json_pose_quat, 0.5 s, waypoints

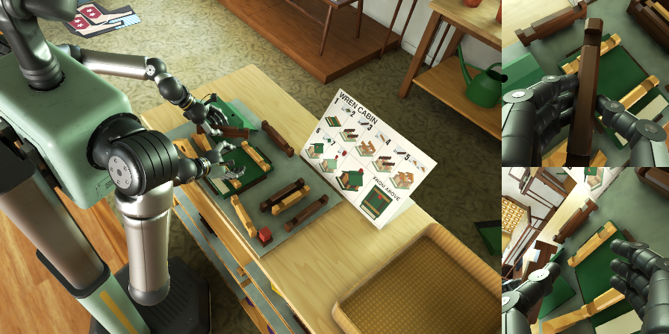R 449 -132 161, 86 -8 -51, -43 -64 -63, 55, tips 0 -37 145, 23 36 147, 0 36 146, -23 36 146. L 520 0 160, 38 -54 -75, -80 -59 2, 16, tips 0 17 144, 23 -17 146, 0 -17 146, -23 -17 146. Base. Camera -156 -684 1181, 48 38 -79, 64 -77 2
{"right": {"position": [0.449, -0.132, 0.161], "rotation": [0.179, -0.778, 0.385, -0.463], "gripper": 0.055, "thumb": [0.000, -0.037, 0.145], "index": [0.023, 0.036, 0.147], "middle": [0.000, 0.036, 0.146], "ring": [-0.023, 0.036, 0.146]}, "left": {"position": [0.520, 0.000, 0.160], "rotation": [0.168, 0.838, -0.418, 0.309], "gripper": 0.016, "thumb": [0.000, 0.017, 0.144], "index": [0.023, -0.017, 0.146], "middle": [0.000, -0.017, 0.146], "ring": [-0.023, -0.017, 0.146]}, "base": [0.000, 0.000, 0.000]}

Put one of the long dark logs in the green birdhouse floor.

{"right": {"position": [0.428, -0.239, 0.129], "rotation": [-0.017, -0.874, 0.199, -0.443], "gripper": 0.056, "thumb": [0.000, -0.038, 0.145], "ring": [-0.023, 0.036, 0.147]}, "left": {"position": [0.517, -0.040, 0.120], "rotation": [-0.011, 0.911, -0.207, 0.356], "gripper": 0.001, "thumb": [0.000, -0.004, 0.134], "index": [0.023, -0.005, 0.142], "middle": [0.000, -0.005, 0.142], "ring": [-0.023, -0.005, 0.142]}}
